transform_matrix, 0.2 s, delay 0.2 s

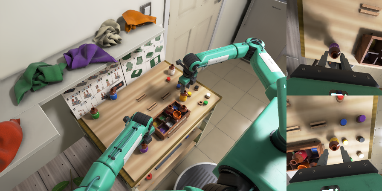R 528 -175 118, 1 0 -100, 1 -100 0, 41. L 454 231 95, -1 0 -100, 1 -100 0, 41. Base. Camera 163 466 953, 47 -40 -79, -68 -74 -3
right matrix: 1.000 0.009 0.007 0.528 0.009 -1.000 -0.002 -0.175 0.007 0.002 -1.000 0.118; gripper: 0.041
left matrix: 1.000 0.009 -0.005 0.454 0.009 -1.000 -0.004 0.231 -0.005 0.004 -1.000 0.095; gripper: 0.041
base: 0.000 0.000 0.000

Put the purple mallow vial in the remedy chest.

right matrix: 1.000 0.009 0.007 0.527 0.009 -1.000 -0.001 -0.175 0.007 0.002 -1.000 0.118
left matrix: 1.000 0.009 -0.003 0.454 0.009 -1.000 -0.006 0.230 -0.003 0.006 -1.000 0.095; gripper: 0.012
